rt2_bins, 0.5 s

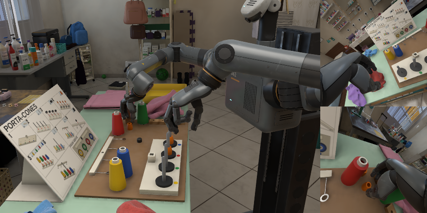R 501 -344 69, 1 -2 -100, 37 -93 2, 38, tips 17 19 124, 26 74 125, 6 74 124, -13 40 67. L 461 218 271, 0 1 -100, -97 25 0, 34, tips 17 -21 124, 26 -72 124, 6 -73 125, -13 -40 66. Camera 749 888 623, -29 -88 -37, -95 32 -3

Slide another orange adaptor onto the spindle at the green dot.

0 128 128 121 128 128 128 154 128 128 128 128 128 128 128 128 128 128 128 128 128 128 128 128 128 128 164 128 128 128 128 128 128 128 128 128 128 128 128
